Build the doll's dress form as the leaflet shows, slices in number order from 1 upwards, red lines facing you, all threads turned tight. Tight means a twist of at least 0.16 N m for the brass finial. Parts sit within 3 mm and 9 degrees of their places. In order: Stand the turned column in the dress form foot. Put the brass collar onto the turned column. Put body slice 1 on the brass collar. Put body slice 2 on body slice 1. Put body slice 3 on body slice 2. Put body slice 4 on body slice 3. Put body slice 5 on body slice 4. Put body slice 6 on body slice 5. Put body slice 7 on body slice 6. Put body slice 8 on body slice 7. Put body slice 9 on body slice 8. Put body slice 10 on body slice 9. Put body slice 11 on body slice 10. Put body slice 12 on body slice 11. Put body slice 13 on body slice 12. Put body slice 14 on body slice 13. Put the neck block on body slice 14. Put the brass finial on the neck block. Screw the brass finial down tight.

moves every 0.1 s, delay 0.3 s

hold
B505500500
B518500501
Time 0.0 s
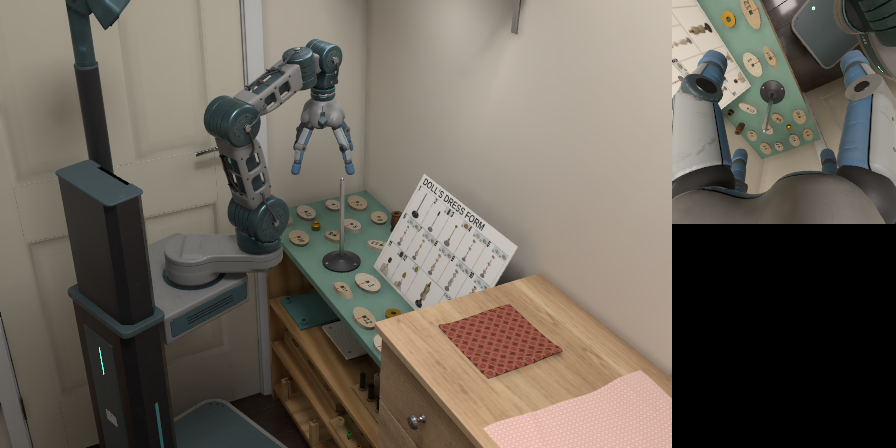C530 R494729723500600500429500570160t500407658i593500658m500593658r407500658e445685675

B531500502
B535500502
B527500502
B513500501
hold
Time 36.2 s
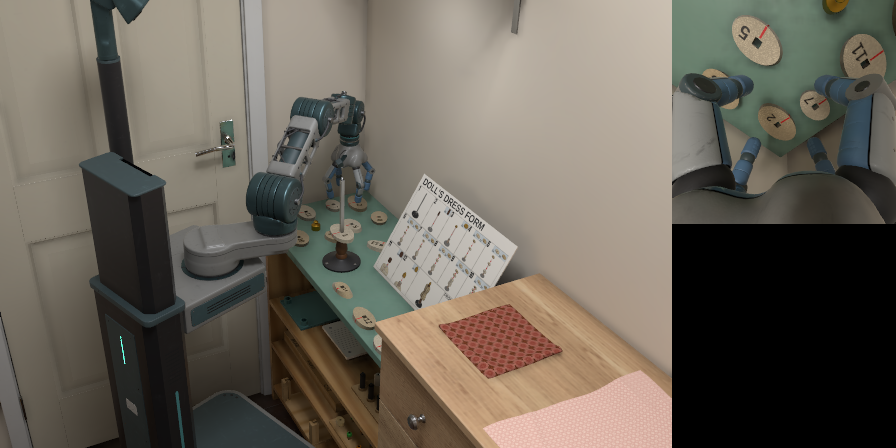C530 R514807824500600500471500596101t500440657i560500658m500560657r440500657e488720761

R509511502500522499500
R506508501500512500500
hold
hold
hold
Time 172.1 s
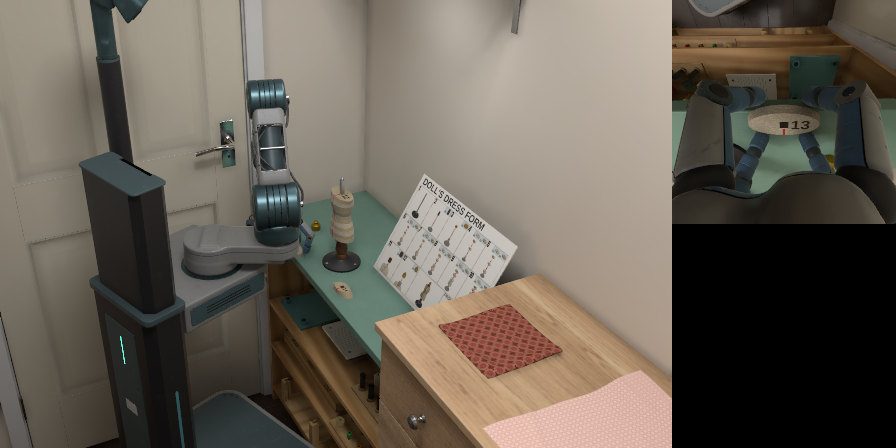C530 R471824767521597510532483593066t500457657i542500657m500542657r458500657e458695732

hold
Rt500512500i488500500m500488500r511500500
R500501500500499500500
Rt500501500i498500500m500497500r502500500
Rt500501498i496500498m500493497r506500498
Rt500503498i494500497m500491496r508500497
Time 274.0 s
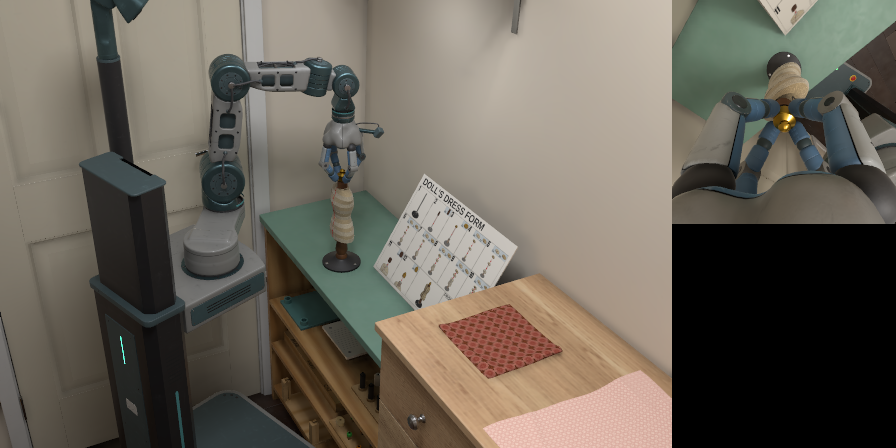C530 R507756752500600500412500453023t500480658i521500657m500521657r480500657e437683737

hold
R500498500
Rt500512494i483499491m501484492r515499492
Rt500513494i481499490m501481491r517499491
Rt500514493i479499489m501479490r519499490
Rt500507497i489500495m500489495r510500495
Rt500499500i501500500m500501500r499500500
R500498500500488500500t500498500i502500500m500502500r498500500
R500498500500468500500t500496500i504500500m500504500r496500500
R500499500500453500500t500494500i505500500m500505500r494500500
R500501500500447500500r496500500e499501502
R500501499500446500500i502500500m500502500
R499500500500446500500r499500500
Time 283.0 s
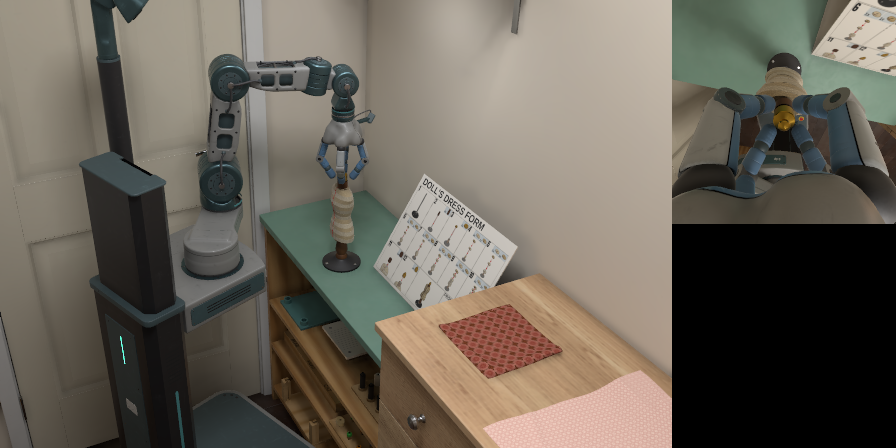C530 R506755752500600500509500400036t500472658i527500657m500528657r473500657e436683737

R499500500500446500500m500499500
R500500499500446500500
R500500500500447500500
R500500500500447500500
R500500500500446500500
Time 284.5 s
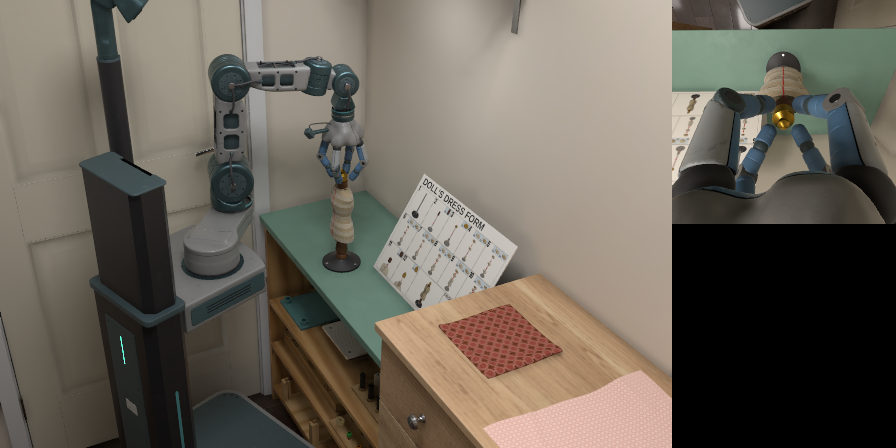C530 R506755752500600500515500599036t500473658i527500657m500527657r472500657e437682735

R499500500500450500500
R500500500500468500500
R500500500500487500500
hold
hold
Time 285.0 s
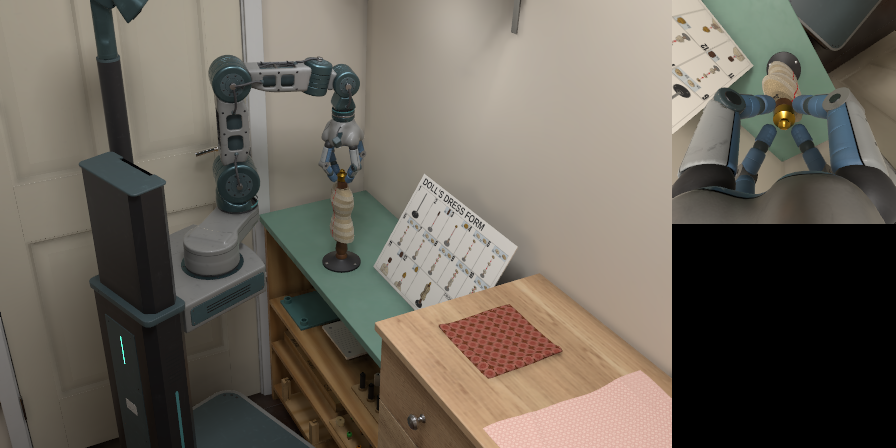C530 R507755752500600500431500572036t500473658i527500657m500527657r472500657e437682733

hold
hold
R500501500
hold
R500501500
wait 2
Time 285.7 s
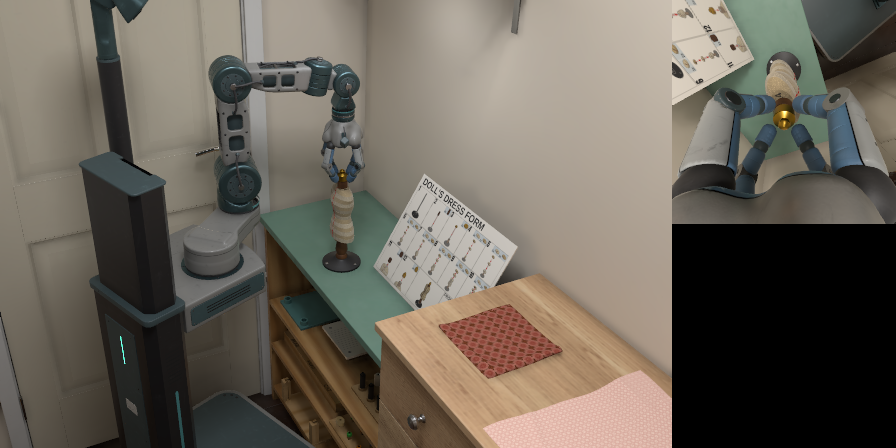C530 R507755752500600500427500569036t500473658i527500657m500527657r472500657e438682733

hold
Rt500512500i488500500m500489500r512500500
R500500500500503500500
R500500500500521500500t500513500i488500500m500488500r512500500
R500501500500542500500t500504497i495500497m500496497r504500497
R500502501499553500500t500509494i486500492m500487493r512500493
R500502501500555500500t500514491i479500487m500480488r520500488
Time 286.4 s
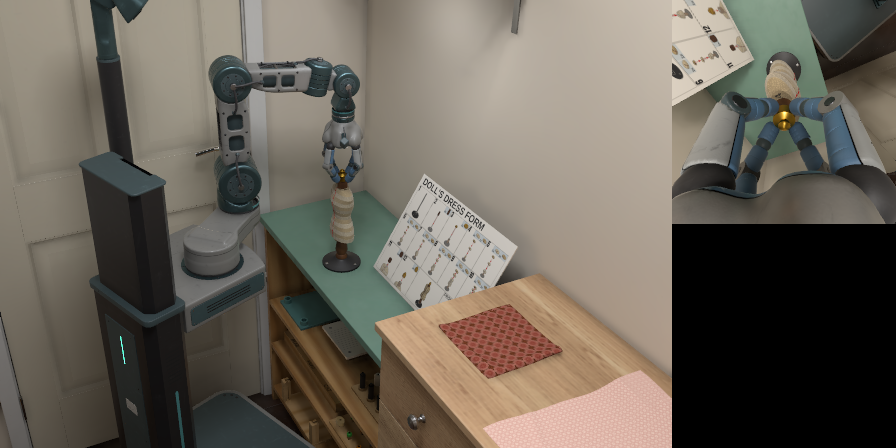C530 R507755752500600500431500572024t500479659i522500659m500522659r479500659e437682733

R500500500500554500500t500516491i478500487m500479488r521500488
R500500500500554500500
R500500501500554500500t500515493
R500499501500554500500r520500489
R500499501500554500500
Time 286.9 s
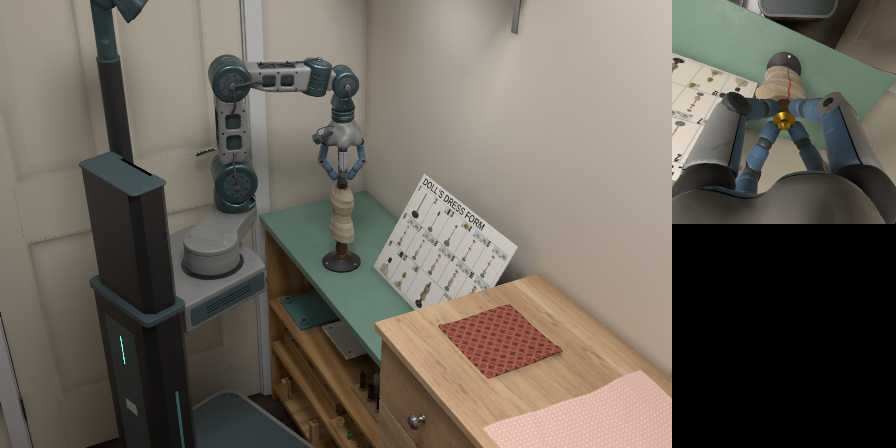C530 R507756752500600500516500599022t500480658i521500658m500520657r480500657e437682735

R500499501500554500500
R500499501500554500500
R500499501500554500500
R500499501500554500500
R500499501500554500500
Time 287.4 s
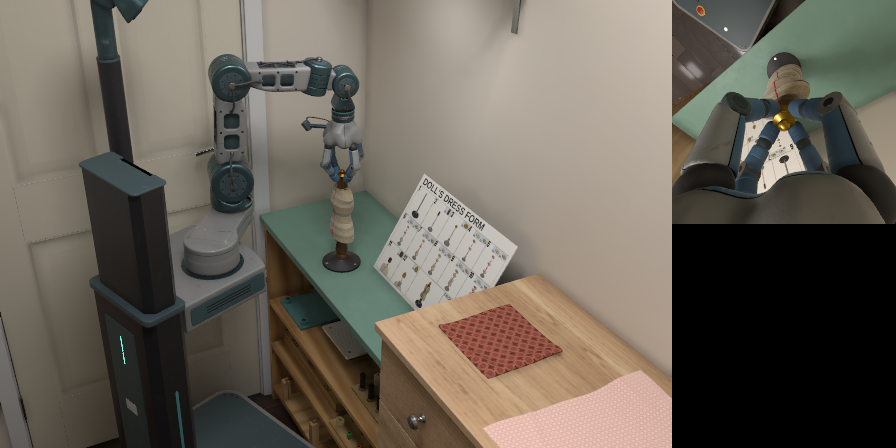C530 R507756752500600500591500542022t500479658i521500657m500520657r480500657e437682736

R500499501500553500500
R500499501500553499500
R500499501500554499500
R500499501500554500500
R500499501500554500500
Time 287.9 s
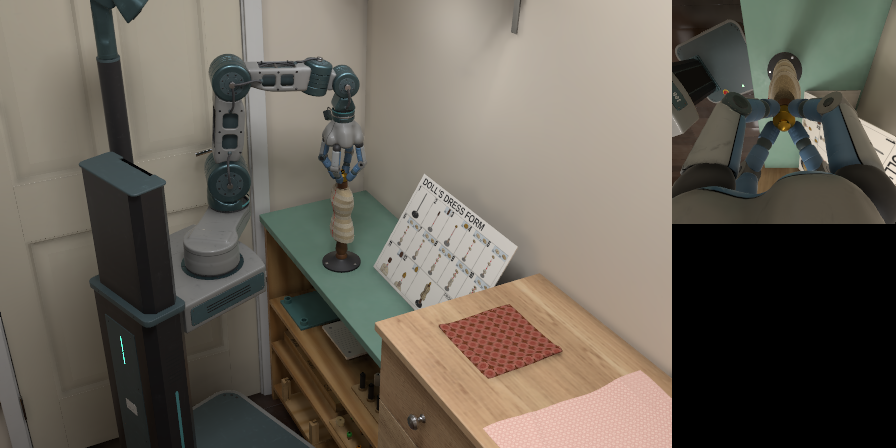C530 R506756752499600500586500449022t500480658i521500657m500521657r480500657e437682737

R500499500500554499500
R500499500500554499500
R500499500500554500500
R500499500500554500500
R500499500500551500500
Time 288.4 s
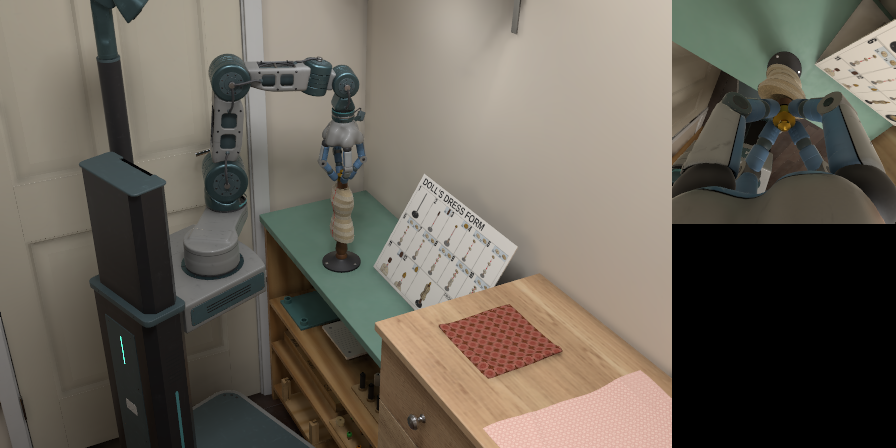C530 R506756752500600500506500400022t500480658i521500657m500521657r480500657e436683737

R500499500500533499500
R500499500
R500499500500503500500
hold
hold
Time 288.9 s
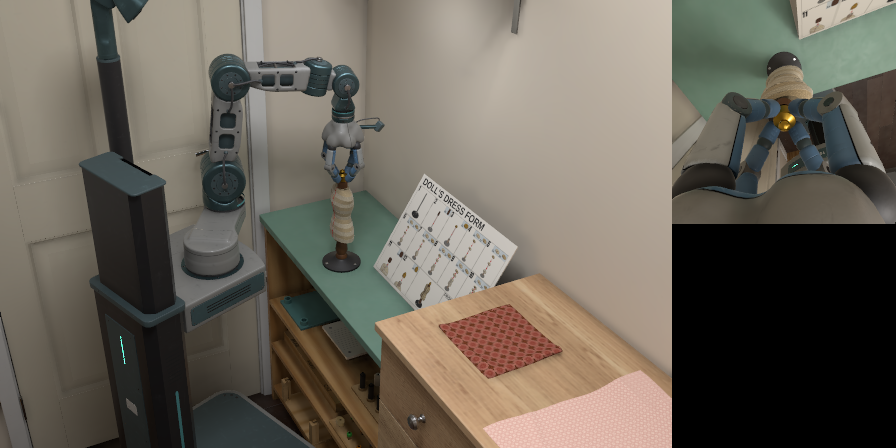C530 R507756752500600500435500424022t500480657i521500657m500521657r480500657e436683737

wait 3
R500498500
hold
hold
Rt500507497i489500495m500489495r510500495
R500497500t500499500i501500500m500499500r501500500
R500489500t500498500i502500500m500502500r498500500
R500480499t500496500i504500500m500504500r496500500
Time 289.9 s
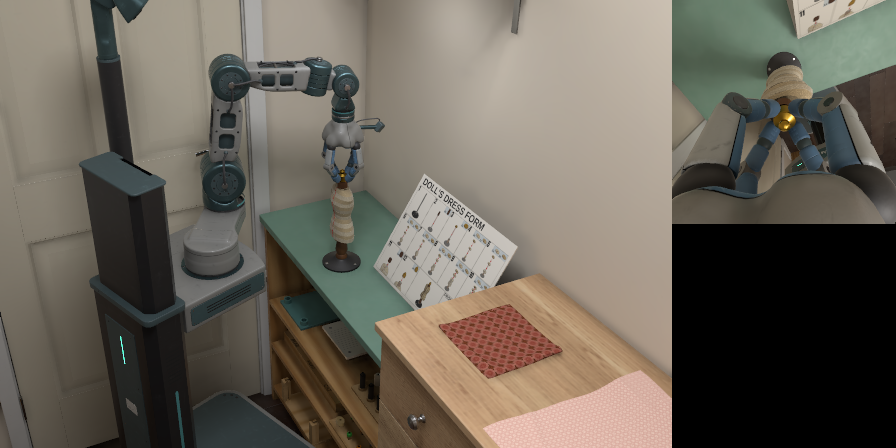C530 R507756752500600500435500424022t500480657i521500657m500522657r480500657e436683737

R499473499t500489500i510500500m500510500r490500500
R495470498t500479500i521500500m500521500r479500500
R485467493t500481500i519500500r480500500
R473466487
R464470482
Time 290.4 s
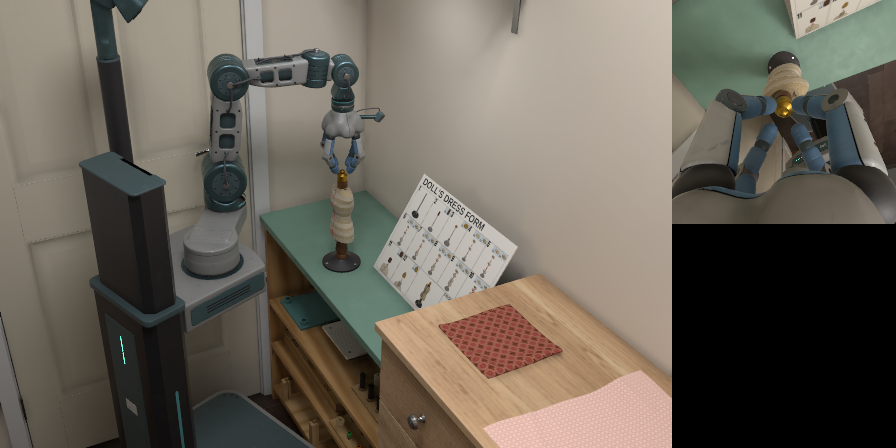C530 R506745751500600500434500425047t500467658i532500658m500533658r469500658e435682737

R461477482
R467485485m500501500
R477491489
R488496494
hold
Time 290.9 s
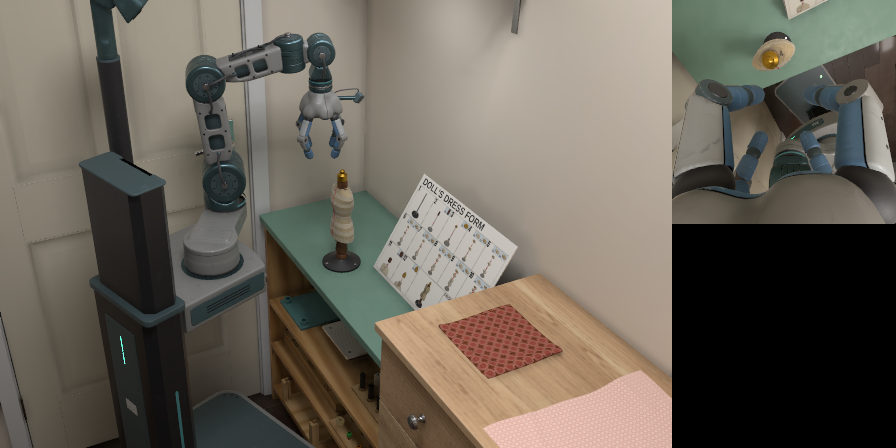C530 R489731744501600500434501425070t500455658i545500658m500544658r455500658e419683734

hold
hold
R500500499
hold
hold
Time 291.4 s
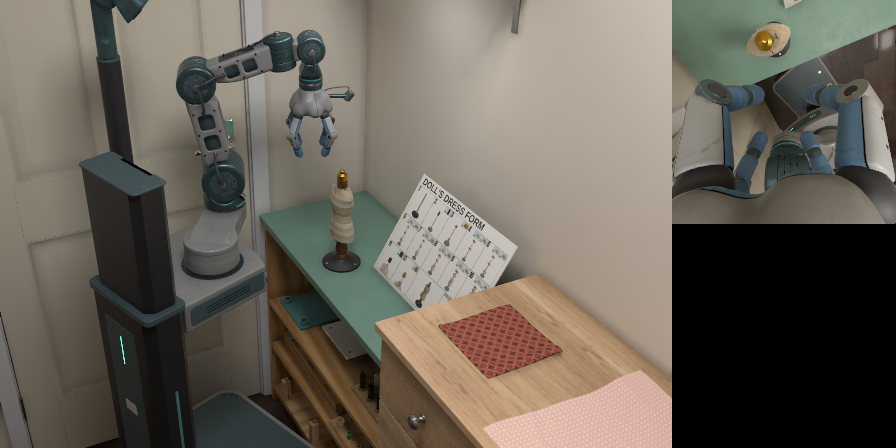C530 R486730742500600500434500425070t500455658i545500658m500545658r455500658e417683734

hold
hold
hold
hold
hold
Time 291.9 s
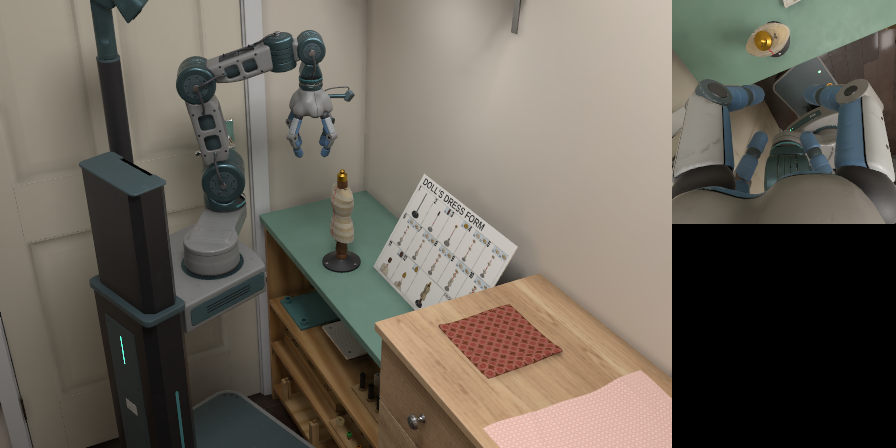C530 R486730742500600500434500425070t500455658i545500658m500545658r455500658e417683734

hold
hold
hold
hold
hold
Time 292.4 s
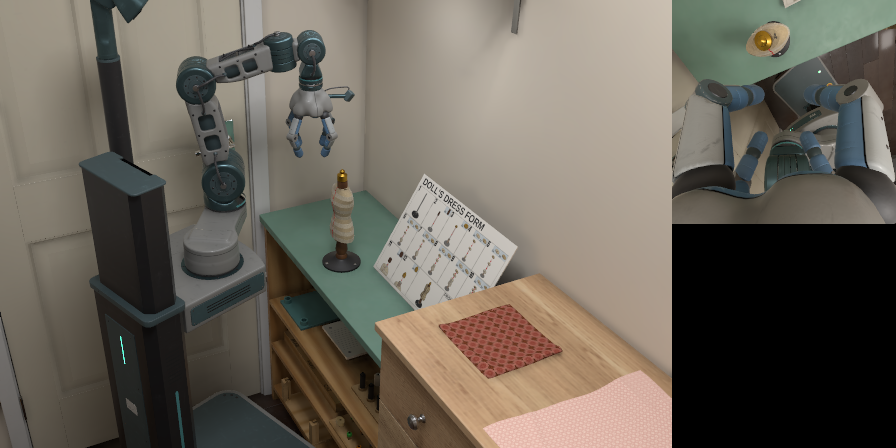C530 R486730742500600500434500425070t500455658i545500658m500545658r455500658e417683734

done
